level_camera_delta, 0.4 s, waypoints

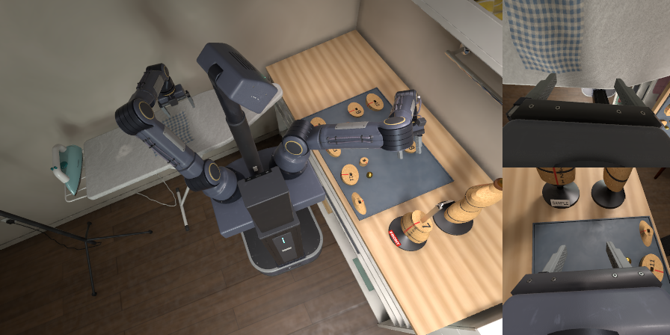R 453 1123 588, 9 72 -69, -95 -15 -28, 74. L -512 958 830, 0 100 0, 95 0 32, 110. Base. Camera 1260, -17 87 46, 98 19 0

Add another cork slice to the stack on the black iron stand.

R542570638493492480500 L500500500 B500500500
